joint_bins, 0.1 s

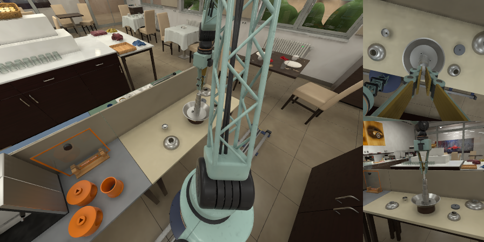R joints 45 29 111 0 41 -51, 514 -488 1112, -1 1 -100, 10 -100 -1, 11. Torso joints 202. Camera 37 156 1628, 48 -45 -76, -69 -73 0

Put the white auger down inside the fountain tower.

128 129 129 128 126 128 0 128
